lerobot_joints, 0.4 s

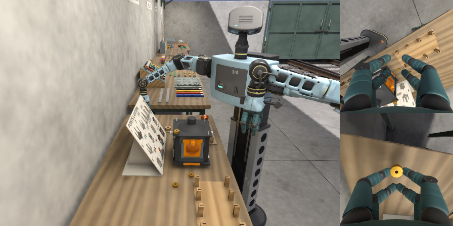R joints 93 103 -121 80 -80 62 0, 279 -626 41, 4 7 -100, -90 44 0, 19, tips 18 -17 130, 19 18 131, -19 6 127, -19 -6 127. L joints 106 84 -85 134 106 -104 -106, 325 291 296, 0 0 -100, 93 37 0, 22, tips 19 19 131, 19 -19 131, -19 -19 131, -19 19 131. Torso joints 737. Base. Camera 998 726 676, -53 -75 -39, -82 58 0
{"right_j1.pos": 92.9, "right_j2.pos": 102.8, "right_j3.pos": -121.3, "right_j4.pos": 80.4, "right_j5.pos": -80.2, "right_j6.pos": 61.6, "right_j7.pos": 0.5, "right_grip.pos": 17, "right_thumb_x.pos": 18.2, "right_thumb_y.pos": -16.9, "right_thumb_z.pos": 130.3, "right_index_x.pos": 18.6, "right_index_y.pos": 18.1, "right_index_z.pos": 130.8, "right_middle_x.pos": -18.6, "right_middle_y.pos": 5.9, "right_middle_z.pos": 126.8, "right_ring_x.pos": -18.6, "right_ring_y.pos": -5.9, "right_ring_z.pos": 126.9, "left_j1.pos": 106.0, "left_j2.pos": 84.4, "left_j3.pos": -84.9, "left_j4.pos": 134.4, "left_j5.pos": 106.3, "left_j6.pos": -103.9, "left_j7.pos": -106.1, "left_grip.pos": 19, "left_thumb_x.pos": 18.5, "left_thumb_y.pos": 18.6, "left_thumb_z.pos": 131.4, "left_index_x.pos": 18.6, "left_index_y.pos": -19.2, "left_index_z.pos": 130.8, "left_middle_x.pos": -18.6, "left_middle_y.pos": -19.3, "left_middle_z.pos": 131.1, "left_ring_x.pos": -18.6, "left_ring_y.pos": 19.1, "left_ring_z.pos": 130.9, "t1.pos": 736.8, "forward.pos": 0.0, "left.pos": 0.0, "turn_left.pos": 0.0}

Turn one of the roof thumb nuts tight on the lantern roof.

{"right_j1.pos": 92.9, "right_j2.pos": 103.0, "right_j3.pos": -121.2, "right_j4.pos": 80.5, "right_j5.pos": -80.3, "right_j6.pos": 61.7, "right_j7.pos": 0.5, "right_grip.pos": 3, "right_thumb_x.pos": 18.2, "right_thumb_y.pos": -4.4, "right_thumb_z.pos": 125.7, "right_index_x.pos": 18.6, "right_index_y.pos": -2.6, "right_index_z.pos": 122.0, "right_middle_x.pos": -18.6, "right_middle_y.pos": -2.1, "right_middle_z.pos": 123.1, "right_ring_x.pos": -18.6, "right_ring_y.pos": 2.1, "right_ring_z.pos": 123.1, "left_j1.pos": 106.1, "left_j2.pos": 84.6, "left_j3.pos": -84.8, "left_j4.pos": 134.5, "left_j5.pos": 106.3, "left_j6.pos": -104.0, "left_j7.pos": -106.1, "left_grip.pos": 20, "left_thumb_x.pos": 18.5, "left_thumb_y.pos": 18.5, "left_thumb_z.pos": 131.4, "left_index_x.pos": 18.6, "left_index_y.pos": -19.2, "left_index_z.pos": 130.9, "left_middle_x.pos": -18.6, "left_middle_y.pos": -19.6, "left_middle_z.pos": 131.1, "left_ring_x.pos": -18.6, "left_ring_y.pos": 19.8, "left_ring_z.pos": 130.9, "t1.pos": 736.8, "forward.pos": -0.8, "left.pos": 0.9, "turn_left.pos": -0.3}
